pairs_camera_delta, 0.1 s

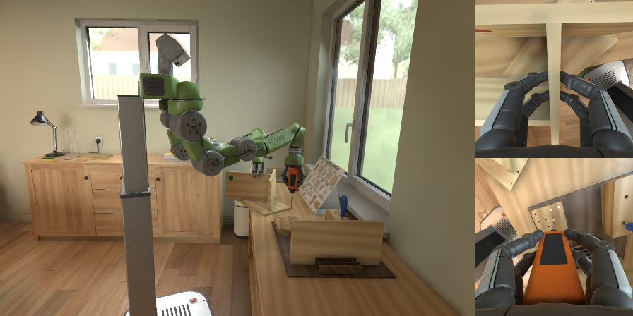R 276 126 1358, -2 99 17, 97 6 -25, 30, tips 19 -23 145, 18 23 145, -18 26 146, -18 -25 146. L 128 113 1697, 1 98 21, -26 21 -94, 7, tips 19 12 145, 18 -11 146, -18 -10 145, -18 14 145. Base. Camera 1362, 1 -98 -20

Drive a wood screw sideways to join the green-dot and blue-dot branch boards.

R: position x=+2 y=+1 z=+1 rotation rx=-0.3 ry=-0.1 rz=+0.2 grip=-15 thumb thumb_x=-1 thumb_y=+35 thumb_z=-18 index index_x=+1 index_y=-49 index_z=-33 middle middle_x=+1 middle_y=-51 middle_z=-30 ring ring_x=+1 ring_y=+50 ring_z=-31 | L: position x=-1 y=+21 z=+2 rotation rx=-0.9 ry=+0.0 rz=+1.0 grip=-7 thumb thumb_x=+0 thumb_y=-34 thumb_z=-23 index index_x=+0 index_y=+48 index_z=-40 middle middle_x=+0 middle_y=+45 middle_z=-37 ring ring_x=+0 ring_y=-48 ring_z=-37 | base forward=+0 left=+0 turn_left=+0.0
